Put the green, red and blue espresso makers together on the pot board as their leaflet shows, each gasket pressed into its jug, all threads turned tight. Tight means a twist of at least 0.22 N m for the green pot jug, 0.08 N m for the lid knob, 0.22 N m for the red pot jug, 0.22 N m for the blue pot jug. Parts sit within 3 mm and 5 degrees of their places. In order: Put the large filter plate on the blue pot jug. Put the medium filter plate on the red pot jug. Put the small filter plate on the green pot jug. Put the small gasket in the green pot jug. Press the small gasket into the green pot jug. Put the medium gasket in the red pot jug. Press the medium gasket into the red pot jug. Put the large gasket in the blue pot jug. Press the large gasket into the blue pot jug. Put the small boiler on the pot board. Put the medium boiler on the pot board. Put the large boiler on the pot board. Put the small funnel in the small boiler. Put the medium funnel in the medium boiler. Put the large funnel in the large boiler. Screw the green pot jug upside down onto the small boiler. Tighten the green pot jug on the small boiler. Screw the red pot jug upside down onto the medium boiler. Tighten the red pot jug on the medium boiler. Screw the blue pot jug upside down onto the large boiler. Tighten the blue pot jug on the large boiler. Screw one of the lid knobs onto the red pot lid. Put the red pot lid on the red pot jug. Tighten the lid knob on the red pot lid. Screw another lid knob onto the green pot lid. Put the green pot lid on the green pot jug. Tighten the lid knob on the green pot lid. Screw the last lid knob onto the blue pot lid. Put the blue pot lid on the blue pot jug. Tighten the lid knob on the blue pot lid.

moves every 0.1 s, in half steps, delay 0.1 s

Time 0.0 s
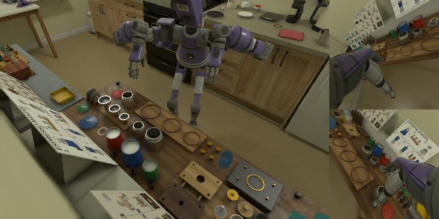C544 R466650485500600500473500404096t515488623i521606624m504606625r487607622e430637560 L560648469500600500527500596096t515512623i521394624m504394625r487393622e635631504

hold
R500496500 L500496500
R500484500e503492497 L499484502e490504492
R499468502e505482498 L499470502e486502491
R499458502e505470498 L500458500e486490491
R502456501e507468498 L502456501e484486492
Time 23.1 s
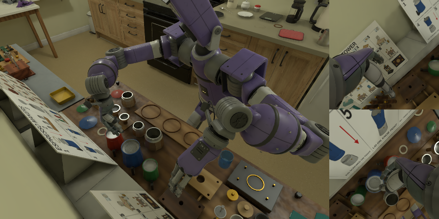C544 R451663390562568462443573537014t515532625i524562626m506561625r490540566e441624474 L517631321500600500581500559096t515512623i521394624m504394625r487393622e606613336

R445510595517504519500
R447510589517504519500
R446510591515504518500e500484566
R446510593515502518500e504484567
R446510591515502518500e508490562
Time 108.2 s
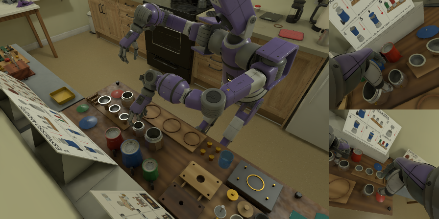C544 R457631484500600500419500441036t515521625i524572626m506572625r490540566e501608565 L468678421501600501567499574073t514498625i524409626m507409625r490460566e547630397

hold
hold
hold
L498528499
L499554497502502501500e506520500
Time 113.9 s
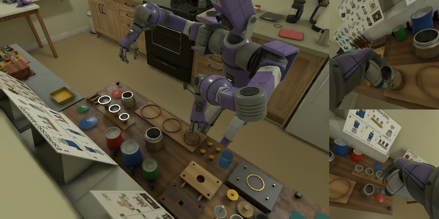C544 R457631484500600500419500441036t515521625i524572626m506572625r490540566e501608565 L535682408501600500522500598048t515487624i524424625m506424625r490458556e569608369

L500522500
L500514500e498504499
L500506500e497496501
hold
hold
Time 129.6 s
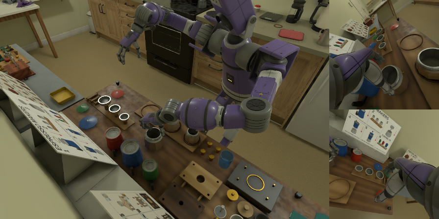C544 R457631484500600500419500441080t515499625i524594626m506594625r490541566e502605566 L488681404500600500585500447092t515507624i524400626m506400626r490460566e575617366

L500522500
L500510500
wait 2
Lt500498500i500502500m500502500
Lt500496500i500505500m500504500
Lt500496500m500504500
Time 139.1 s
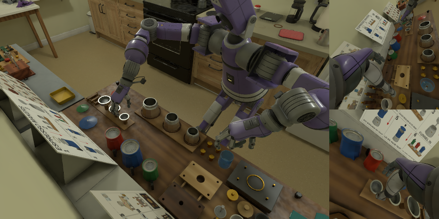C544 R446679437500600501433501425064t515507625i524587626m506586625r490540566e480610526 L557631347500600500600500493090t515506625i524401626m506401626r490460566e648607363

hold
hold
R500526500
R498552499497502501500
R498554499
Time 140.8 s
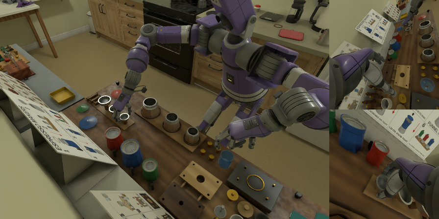C544 R446692437500600500433500426057t515510625i524583626m506582625r490540566e480617524 L557631347500600500600500494090t515506625i524401626m506401626r490460566e648607363

Rt500504500i500496500m500495500
Rt500504500i500495500m500495500
Rt500504500i500495500m500495500
Rt500504500i500494500m500495500
Rt500499500i500494500m500501500
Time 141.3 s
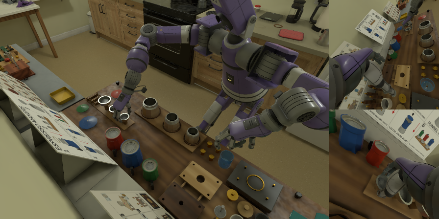C544 R446692437500600500433500426047t515514625i524577626m506575625r490540566e480617524 L557631347500600500600500494090t515506625i524401626m506401626r490460566e648607363

Rt500501500i500498500m500499500
Rt500507499i500498499m500497499r500500499
Rt501513498i499496498m500494498r500500497
Rt501513498i499495499m500494498
R500486500i499494499r500500497
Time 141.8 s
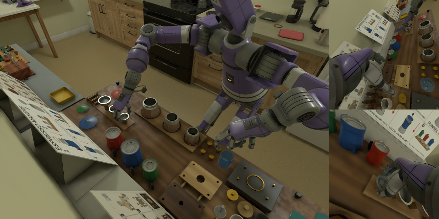C544 R446692437500600499433499426044t515515625i524574626m506574625r490540566e480617524 L557631347500600500600500494090t515506625i524401626m506401626r490460566e648607363

R500464500i499493499m500493498r500500497e500476506
R503450499
R507446498r500500497
R524440492
R557434482502500501500t500511499r500501497
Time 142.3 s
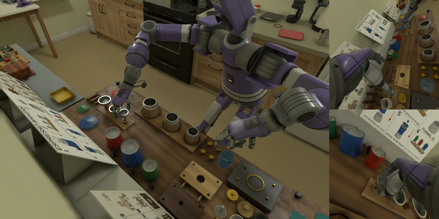C544 R447683437500600499433499426041t515517624i524573625m506573625r490540561e480612525 L557631347500600500600500494090t515506625i524401626m506401626r490460566e648607363

R584440473501500503500e500470494
R601456466501498503500e497474478 Le501496503
R606476465m500494499r500501498e496486463
R611490463501500503500e495490449
R613498464e495494441
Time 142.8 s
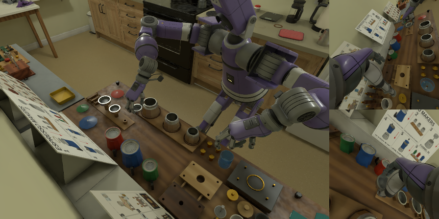C544 R466670430498600500433498426041t515517624i523573625m506573625r490541558e480606522 L557631347500600500600500494090t515506625i524401626m506401626r490460566e648607363

R610500465e498498434
R613500464502500501500e502498416
R613504464501500503500e506498405
R611500463
R613500464501498503500
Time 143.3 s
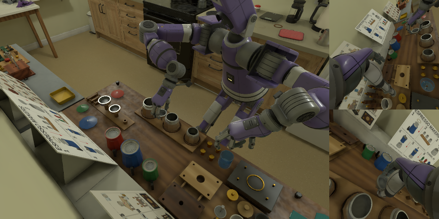C544 R497669421496600501433498426041t515517624i523573625m506573625r490542556e480605501 L557631347500600500600500494090t515506625i524401626m506401626r490460566e648606363

R610500465e535502389
R610506465501500503500e545504386
R596510468e548510400
R575514476e541516427
R545510486e528510457
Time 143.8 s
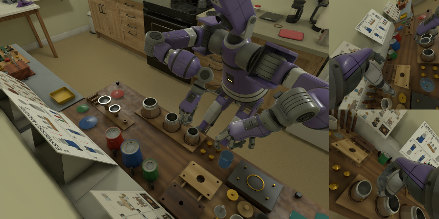C544 R530670410493600501433496426041t515517624i523573625m506573625r490542556e490607472 L557631346500600500600500494090t515506625i524401626m506401626r490460566e648607363

R518506496
R503502499t502512498i500495499r500501499
hold
hold
hold
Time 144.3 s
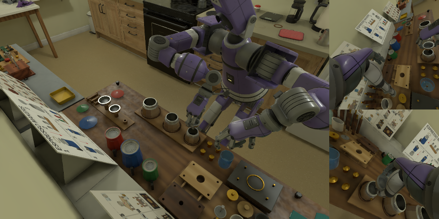C544 R536672408493600501433496426041t515517624i524573625m506573625r490543556e494608466 L557631347500600500600500494090t515506625i524401626m506401626r490460566e648606363

R500524500
R500546500
R500550500
R498542499
R500530500
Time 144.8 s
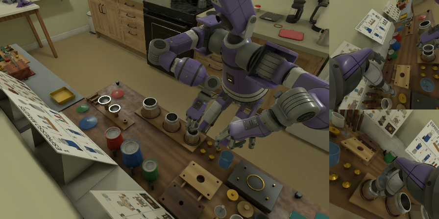C544 R536679408493600501433496426041t516517624i524573625m506573625r490543555e494613466 L557631347500600500600500494090t515506625i524401626m506401626r490460566e648606363

R500520500
R500514500
R500510500e501498496
hold
hold
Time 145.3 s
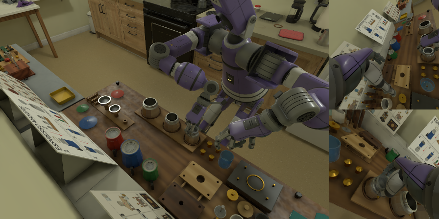C544 R536685408493600501433496426041t516517624i524573625m506573625r490543555e494616465 L557631347500600500600500494090t515506625i524401626m506401626r490460566e648607363

R500502500t500511499m500493498
hold
Rt500508499i499496500m500495499
R500504500t500503500i500499500m500498500
R500506500t501500500i500501500m500501500
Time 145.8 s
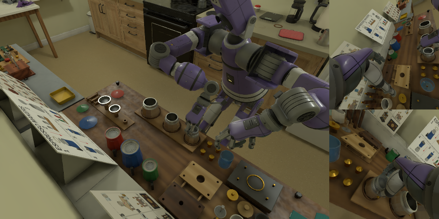C544 R536685408493600501433496426041t516517624i524573625m506573625r490543555e494616465 L557631347500600500600500494090t515506625i524401626m506401626r490460566e648607363

R500508500t500499500i500501500m500502500
R500508500t500499500i500502500m500503501
R500508500503500499500t500498500i500503500m500504501
R500506500t500495500i500507500m500509501r500499502
R500500500t500493500i500508500m500513501r500499505
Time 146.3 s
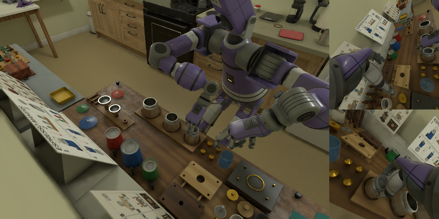C544 R536685408493600501433496426045t516514624i524575625m506573624r490543555e494616465 L557631347500600500600500494090t515506625i524401626m506401626r490460566e648607363

R500490500t500495500m500515501r500499505
R498472499t500499500m500508501r500499505
R500456500t500502500m500499500r500499505
R500454500r500499505 L500500500
R500460500
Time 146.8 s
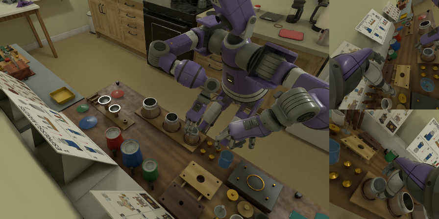C544 R535681408493600502433497426062t516508624i524583625m506588625r490542561e494613466 L557631347500600500600500494090t515506625i524401626m506401626r490460566e648607363

R500470500r500499502e502476501
R500480500
R500492500
hold
hold
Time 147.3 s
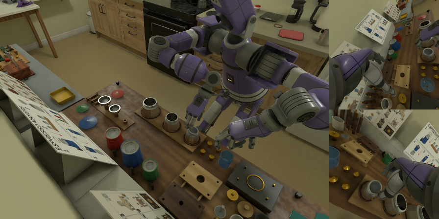C544 R536673408493600502433497426058t516510624i524583625m506584625r490540566e494609466 L557631347500600500600500494090t515506625i524401626m506401626r490460566e648607363

hold
hold
R500506500496534499500t499506500i500494500m500494500
R500514500495568496500t499511500i500488500m500489500
R503516499496580494500t500512500m500488500e538530452
R501516498496578494500t500505500i499498500m500498500e535536461
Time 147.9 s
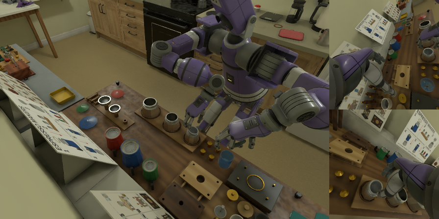C544 R535674408495600501417497444048t515515624i524578625m506579625r490540566e497613462 L557631347500600500600500494090t515506625i524401626m506401626r490460566e648607363

R500522500497572497500t502519496i499492499m500492498r500500498e532548469
R501530503499560497500t500501500i500498500m500498500r500501500e527544478
R500528500499534497500t501509498i500493499m500493499r500500499e517526489
R500522500t499493502i500502501m500501501r500500501
R500518500
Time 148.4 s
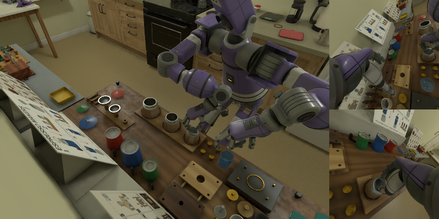C544 R536681408500600500400500500025t516529623i524568625m506569625r490540565e504622455 L557631346500600500600500494090t515506625i524401626m506401626r490460566e648606363

R500516500t499494501
R500512500500500500500i500501500
R500510500e502518501
hold
hold
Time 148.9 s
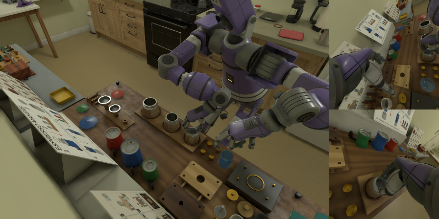C544 R536684408500600500400500500033t515523624i523570625m506570625r490540566e505626455 L557631347500600500600500494090t515506625i524401626m506401626r490460566e648607363

hold
hold
R502472501e499476497
R502446501e498450495
R500446500e498448495
R500462500e499464497
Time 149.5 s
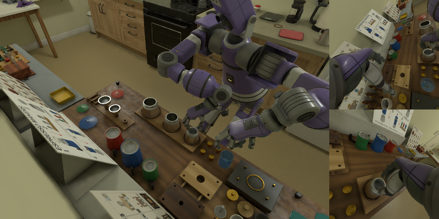C544 R536678408500600500400500500033t515523624i524571626m506571625r490540566e504621455 L557631346500600500600500494090t515506625i524401626m506401626r490460566e648606363

R500478500e501480498
hold
hold
hold
hold
R458502517t500495500i500505500m500506500e471478528
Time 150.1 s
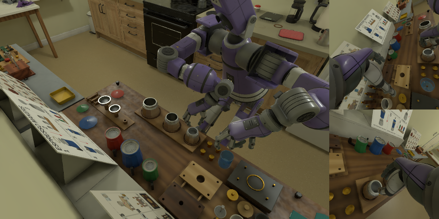C544 R536673408500600500400500500033t515523624i524571626m506571625r490540566e504616454 L557631347500600500600500494090t515506625i524401626m506401626r490460566e648607363

R416502534500498500500t500489500i500511500m500511500e448444556
R396500542500496500500t500484500i500516500m500516500e439436576
R398500542500496500500t500484500i500516500m500516500e443460582
R400502541500496500500e448482586
R400502541500496500500m500505500e453490590
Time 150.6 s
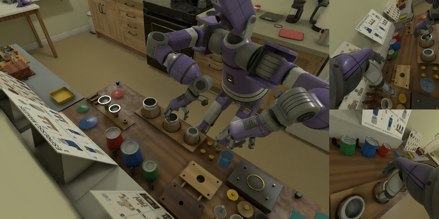C544 R516674416500600500400500498063t515508624i524586626m506586625r490540566e492605469 L557631347500600500600500494090t515506625i524401626m506401626r490460566e648607363

R400502541500496500500e463488587
R403500540500496500500
R401500539
R400502541500498500500
R400502541500496500500
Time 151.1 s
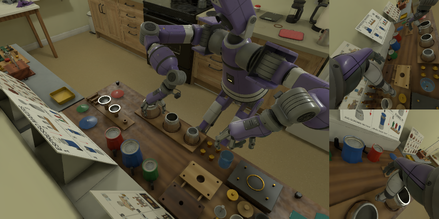C544 R486674428501600500400501494074t515502624i524591626m506591625r490540566e482603494 L557631347500600500600500494090t515506625i524401626m506401626r490460566e648607363

R398500542499496502500
R400502541499496502500
R403502540
R403502540500496500500
R403502540e503502546
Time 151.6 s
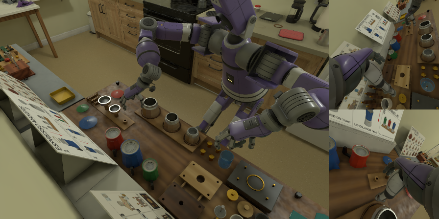C544 R458675440500600500400500490074t515502624i524591626m506591625r490540566e480605514 L557631347500600500600500494090t515506625i524401626m506401626r490460566e648607363

R400502541499496502500e503500533
R406500539
R423502532499498502500
R445502523
R473500511
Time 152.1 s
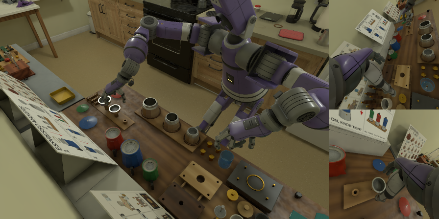C544 R434675450500600500401500487074t515502624i524591626m506591625r490540566e480606523 L557631347500600500600500494090t515506625i524401626m506401626r490460566e648607363

R490500503
hold
hold
hold
R501528498500498500500
R501554498
